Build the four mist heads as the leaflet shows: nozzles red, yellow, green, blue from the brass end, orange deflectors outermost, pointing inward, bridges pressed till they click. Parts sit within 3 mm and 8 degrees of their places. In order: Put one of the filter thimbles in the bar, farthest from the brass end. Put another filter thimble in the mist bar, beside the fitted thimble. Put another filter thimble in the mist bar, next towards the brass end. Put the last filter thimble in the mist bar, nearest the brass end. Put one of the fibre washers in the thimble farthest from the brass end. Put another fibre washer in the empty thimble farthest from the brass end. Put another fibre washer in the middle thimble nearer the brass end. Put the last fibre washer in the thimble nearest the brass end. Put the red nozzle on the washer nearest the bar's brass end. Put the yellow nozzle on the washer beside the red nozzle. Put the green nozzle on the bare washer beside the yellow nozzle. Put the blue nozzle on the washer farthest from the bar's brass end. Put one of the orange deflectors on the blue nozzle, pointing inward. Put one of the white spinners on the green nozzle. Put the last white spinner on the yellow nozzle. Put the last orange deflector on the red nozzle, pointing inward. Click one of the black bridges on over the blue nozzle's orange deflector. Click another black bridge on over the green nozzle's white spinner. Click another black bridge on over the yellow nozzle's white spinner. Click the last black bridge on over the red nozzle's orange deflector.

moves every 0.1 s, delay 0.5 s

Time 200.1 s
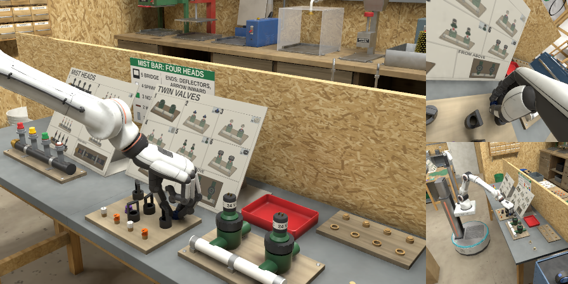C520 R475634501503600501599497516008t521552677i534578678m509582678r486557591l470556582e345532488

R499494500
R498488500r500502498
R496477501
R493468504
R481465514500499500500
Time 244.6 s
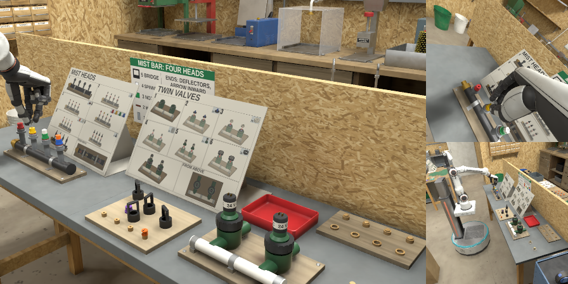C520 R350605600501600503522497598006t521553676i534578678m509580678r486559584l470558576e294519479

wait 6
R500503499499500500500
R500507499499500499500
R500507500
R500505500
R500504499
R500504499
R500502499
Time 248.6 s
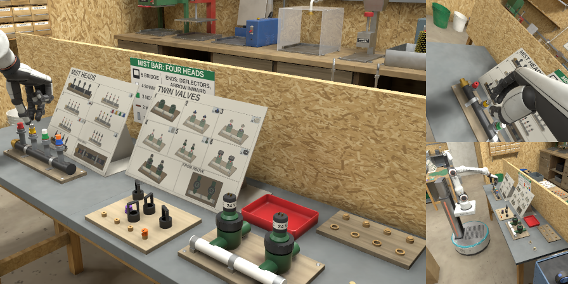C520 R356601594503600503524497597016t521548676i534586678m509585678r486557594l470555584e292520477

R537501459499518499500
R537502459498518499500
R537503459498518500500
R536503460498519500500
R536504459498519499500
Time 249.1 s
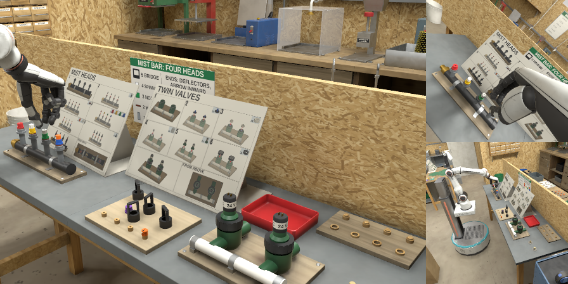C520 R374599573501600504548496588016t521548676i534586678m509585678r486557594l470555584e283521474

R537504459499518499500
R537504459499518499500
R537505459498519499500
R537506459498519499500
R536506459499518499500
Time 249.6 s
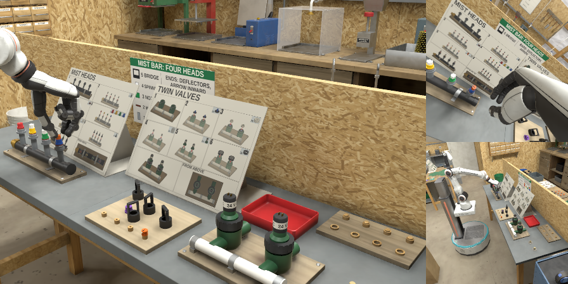C520 R394601551501600502575498566016t521548676i534586678m509585678r486557594l470555584e280521477

R536506459499518499500
R536507460498519499500
R537508459498519500500
R536508460499518499500
R536508460499518499500
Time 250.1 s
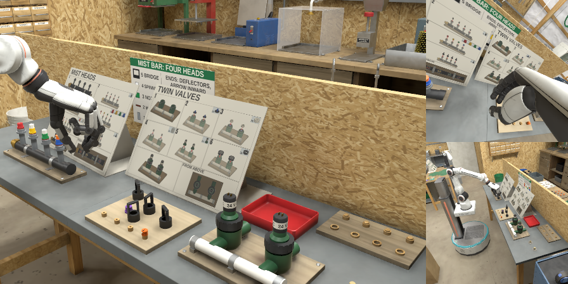C520 R413603529501600502593498537016t521548676i534586678m509585678r486557594l470555584e286520483

R536509460498519499500
R536510460498518499500
R535512461499517499500
R535513460499515499500
R533514462498511499500
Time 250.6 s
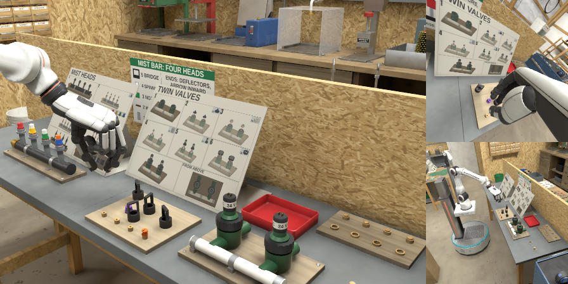C520 R432607507501600502600499504016t521548676i534586678m509585678r486557594l470555584e299519486

R530515466498507499500
R523515474
R515513483499501498500
R507510491
R503506496
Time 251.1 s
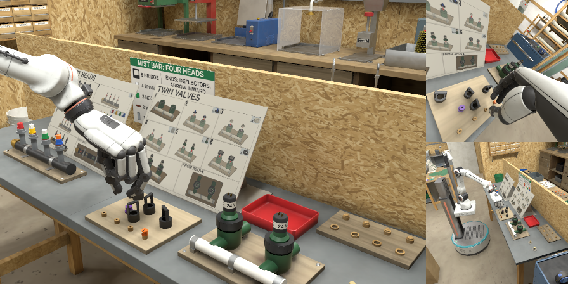C520 R451614485500600501597500475016t521548676i534586678m509585678r486557594l470555584e318521487

R500504499
hold
hold
hold
hold
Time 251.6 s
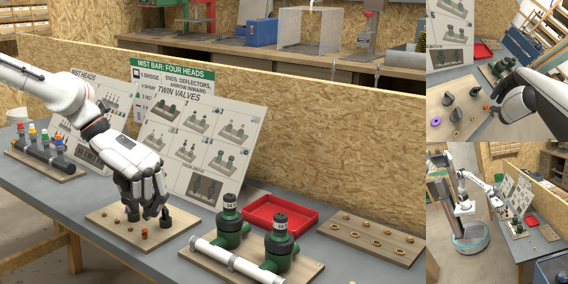C520 R458620477501600501596499473016t521548676i534586678m509585678r486557594l470555584e327523485

hold
hold
R499499501
hold
hold
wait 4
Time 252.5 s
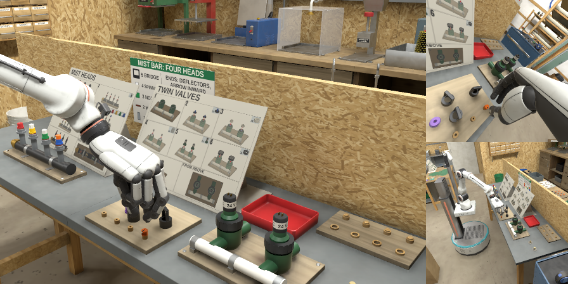C520 R458621477501600500596499473016t521548676i534586678m509585678r486557594l470555584e326523485

R499510502
R499521504
R499525504
R500520501
R499515500
R499509500
R499502500
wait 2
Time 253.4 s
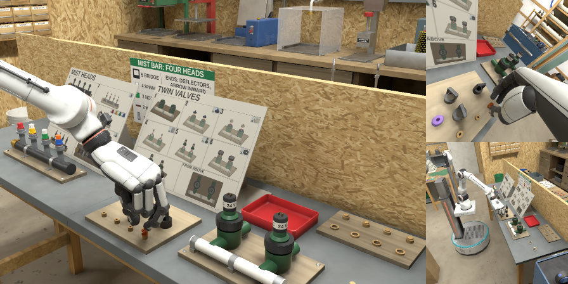C520 R459629478501600500596499473016t521548676i534586678m509585678r486557594l470555584e330525485

Rt500502500i500497500m500497500
Rt500504500i500494500m500495500
Rt500504500m500495500
Rt500504500i499494500m500495500
Rt500504500i499494500m500495500
Rt500501500i499499500m500499500
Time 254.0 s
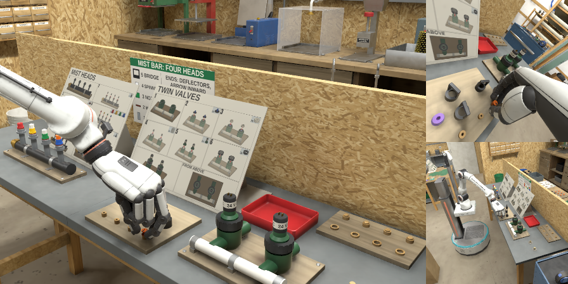C520 R458633478501600500596499473016t521548676i534585678m509585678r486557594l470555584e331525485

R499500500t501504498i499498498m500499498r499500498l500500499
Rt501505498m500499498r500500496l501500496
Rt501507498i500496499m500497499r500500496
Rt500506499r500500496l501501496
Rr500500496l500501497
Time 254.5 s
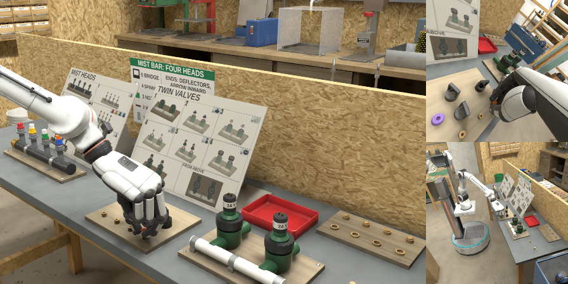C520 R459632478502600500596499473006t521551677i534578679m509578679r486557594l470555584e331525485

Rm500497499r500501496l500501497
hold
R499499500r499501498l500501498
R499495500r499502498
R498488501
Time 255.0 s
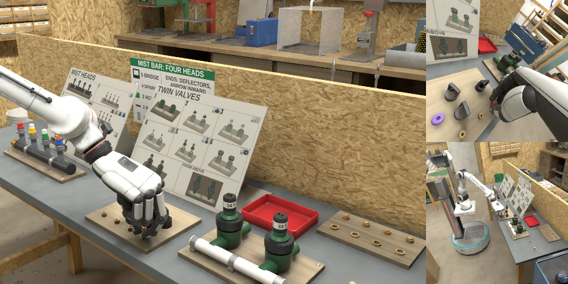C520 R458633478501600500596499473005t521553677i534579679m509578678r486557588l470556579e331525485

R493478505
R485471510500499500500
R474470519500497500500
R465473526500494501500
R461477531501490501500
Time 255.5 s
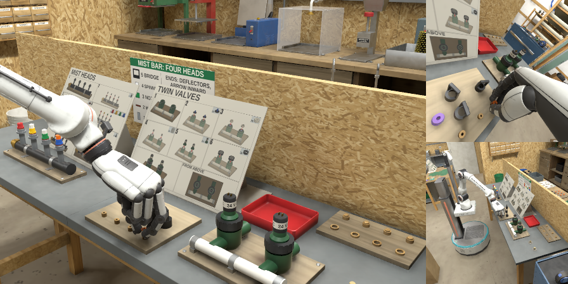C520 R458631478501600500596499473005t521553677i534579679m509578678r486559584l469558576e330524485

R461481532501488501500
R460485533501486502500
R459486534501485502500
R460488535502485502500
R460488536502484502500
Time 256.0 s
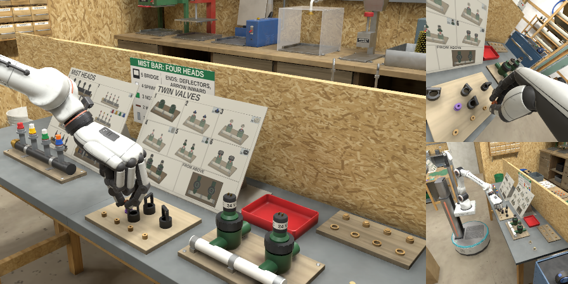C520 R444616490502600500598498481005t521553677i534579679m509578678r486559584l469558576e311520487

R460490537502484502500
R460490537502484502500
R461492537502485502500
R462492538502485502500
R463493538502484502500
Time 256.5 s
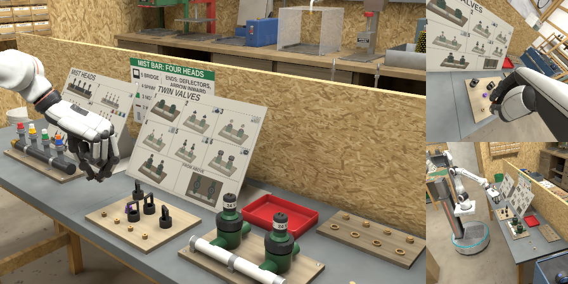C520 R423609508502600501600498508005t521553677i534579679m509578678r486559584l469558576e290519485

R462493539502484502500
R462493540502484502500
R463494540502484502500
R463495540502485503500
R464496540502485502500
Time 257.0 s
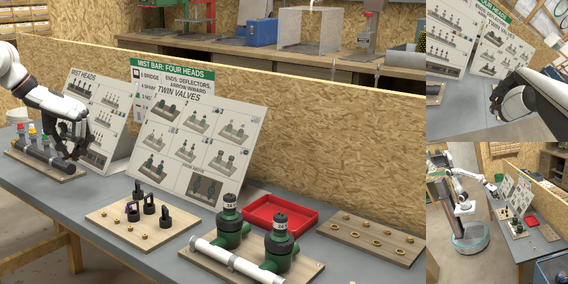C520 R402604529501600502593499537005t521553677i534579679m509578678r486559584l469558576e276522479

R464496541502484502500
R464496541502484502500
R465497542502485502500
R465498542502485502500
R465498543502484502500
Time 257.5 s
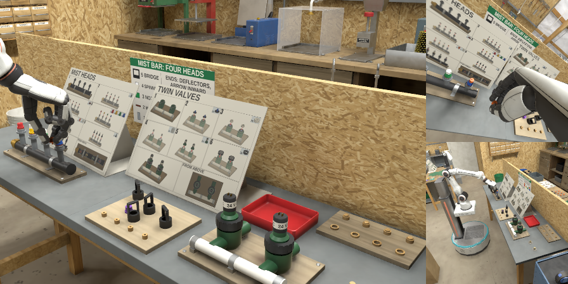C520 R382601551499600503579499562005t521553677i534579679m509578678r486559584l469558576e273524471

R466498542503484502500
R466500543503485502500
R467500543502485502500
R468501544502487502500
R468502545502489502500
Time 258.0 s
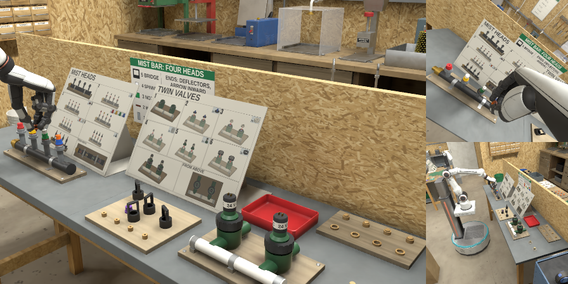C520 R363599574497600503558500582005t521553677i534579679m509578678r486559584l469558576e281523467

R470505542502492501500
R472507540503495501500
R479508531503497501500
R486508521
R493507511
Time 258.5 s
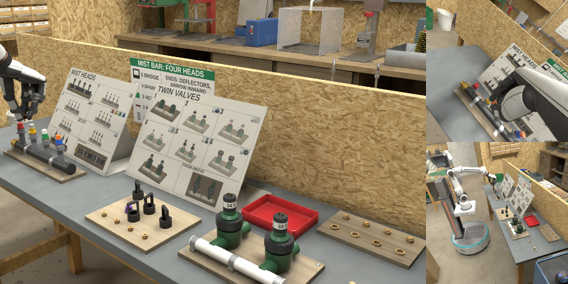C520 R346600598494600502535500594005t521553677i534579679m509578678r486559584l469558576e292520475

R497506504
R499503501
hold
hold
R501500499
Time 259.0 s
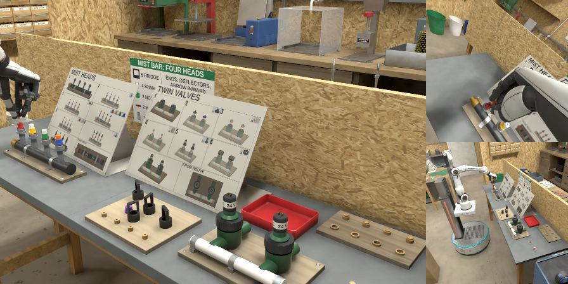C520 R336604613494600503530499595005t521553677i534579679m509578678r486559584l469558576e297519483

hold
Rt502506498i499496498m500498499r500501499
hold
hold
hold
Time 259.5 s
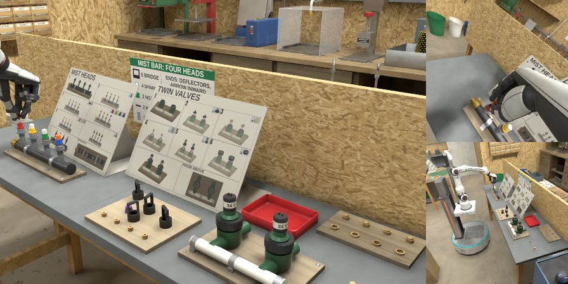C520 R335605613494600504530498595005t521553677i534579679m509578678r486559584l469558576e298519484

hold
R501499498
hold
R501499498
hold
